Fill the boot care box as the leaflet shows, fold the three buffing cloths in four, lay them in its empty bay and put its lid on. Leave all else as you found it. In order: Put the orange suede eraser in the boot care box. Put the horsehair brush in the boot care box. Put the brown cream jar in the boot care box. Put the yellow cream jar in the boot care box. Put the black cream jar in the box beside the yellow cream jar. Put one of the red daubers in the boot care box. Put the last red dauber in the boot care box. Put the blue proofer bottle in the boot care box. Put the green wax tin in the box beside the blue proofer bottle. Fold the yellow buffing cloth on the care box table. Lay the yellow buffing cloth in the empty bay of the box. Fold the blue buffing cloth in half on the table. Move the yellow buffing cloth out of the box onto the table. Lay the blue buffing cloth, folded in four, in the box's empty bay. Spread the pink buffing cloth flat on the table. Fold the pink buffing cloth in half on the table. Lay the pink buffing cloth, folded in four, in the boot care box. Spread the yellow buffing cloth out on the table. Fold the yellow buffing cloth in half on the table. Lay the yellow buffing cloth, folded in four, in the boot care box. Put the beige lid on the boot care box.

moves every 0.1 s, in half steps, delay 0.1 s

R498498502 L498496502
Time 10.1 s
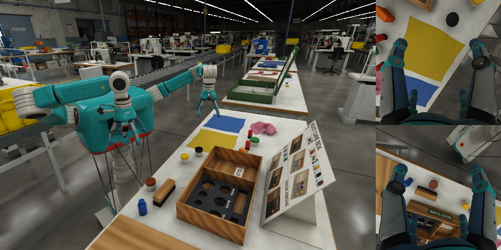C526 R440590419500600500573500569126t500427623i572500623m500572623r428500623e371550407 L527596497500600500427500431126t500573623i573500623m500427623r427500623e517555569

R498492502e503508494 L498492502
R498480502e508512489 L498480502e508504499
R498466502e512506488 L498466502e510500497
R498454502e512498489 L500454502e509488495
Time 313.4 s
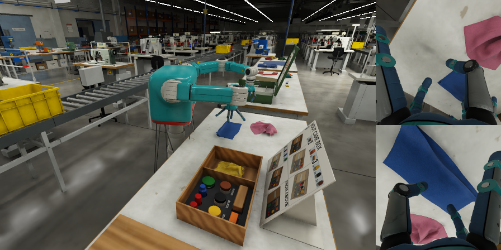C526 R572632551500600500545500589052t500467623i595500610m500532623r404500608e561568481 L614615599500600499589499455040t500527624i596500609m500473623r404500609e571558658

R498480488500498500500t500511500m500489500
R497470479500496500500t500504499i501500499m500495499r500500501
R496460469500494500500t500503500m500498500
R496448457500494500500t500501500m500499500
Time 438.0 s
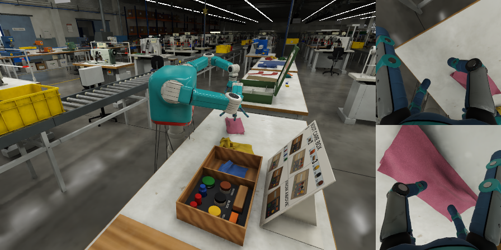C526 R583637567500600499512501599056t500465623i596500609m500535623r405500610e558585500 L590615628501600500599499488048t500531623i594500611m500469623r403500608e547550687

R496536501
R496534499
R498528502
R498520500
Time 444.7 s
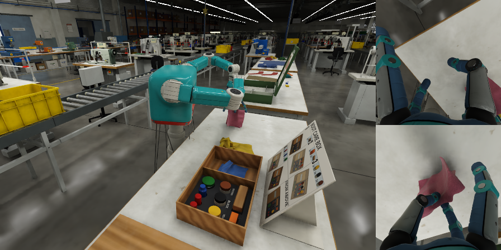C526 R583620564500600500514500599001t500496624i575500622m500510624r425500622e560577496 L590615628501600500599499488048t500531623i594500611m500469623r403500608e547550687

R501452478498506500500e507462481
R503456478500506500500e507456477
R502462482500506500500e504466482
R500468484500504500500
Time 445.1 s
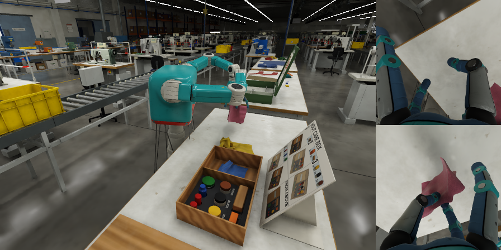C526 R584611560500600500518500598001t500496624i575500622m500510624r425500622e561569493 L590615628501600500599499488048t500531623i594500611m500469623r403500608e547550687

R500472486500504500500
R499480490
R501484496e501484496
R500490498e501484496
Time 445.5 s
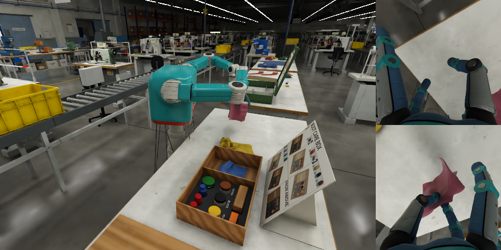C526 R584607557500600500520500598001t500496624i575500622m500510624r425500622e561567491 L590615628501600500599499488048t500531623i594500611m500469623r403500608e547550687

hold
hold
hold
hold
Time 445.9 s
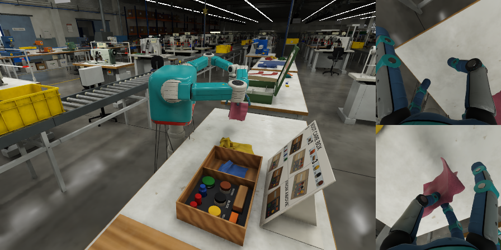C526 R585607557500600500520500598001t500496624i575500622m500510624r425500622e561565490 L590615628501600500599499488048t500531623i594500611m500469623r403500608e547550687

hold
hold
hold
hold
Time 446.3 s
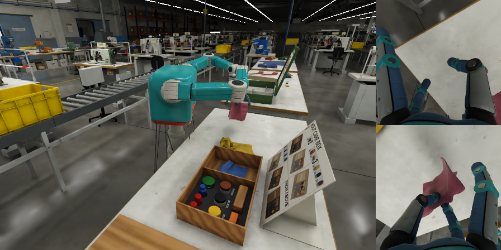C526 R585607557500600500520500598001t500496624i575500622m500510624r425500622e561565490 L590615628501600500599499488048t500531623i594500611m500469623r403500608e547550687

hold
hold
R497498494
R496496485500502500500
